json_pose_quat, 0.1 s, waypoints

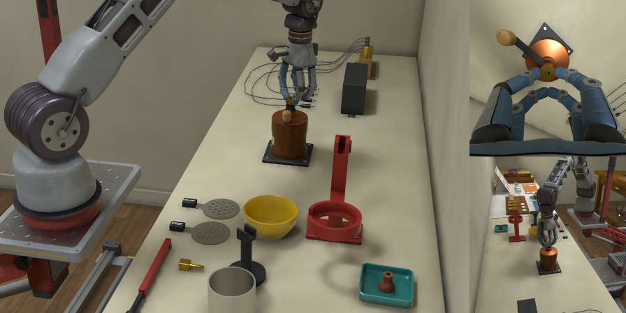R 689 528 987, -1 0 -100, -66 75 0, 18, tips 18 -17 146, 18 17 146, -18 5 142, -18 -5 142. Camera 855 -997 1619, -19 86 -47, 98 21 0
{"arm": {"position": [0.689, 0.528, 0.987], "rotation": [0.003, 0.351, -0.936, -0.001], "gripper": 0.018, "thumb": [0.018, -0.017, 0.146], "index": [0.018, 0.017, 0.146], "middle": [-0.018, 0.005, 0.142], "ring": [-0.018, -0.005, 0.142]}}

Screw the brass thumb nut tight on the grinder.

{"arm": {"position": [0.694, 0.516, 0.987], "rotation": [0.003, -0.009, -1.000, 0.001], "gripper": 0.004, "thumb": [0.018, 0.008, 0.134], "index": [0.018, -0.017, 0.128], "middle": [-0.018, -0.017, 0.128], "ring": [-0.018, 0.017, 0.128]}}
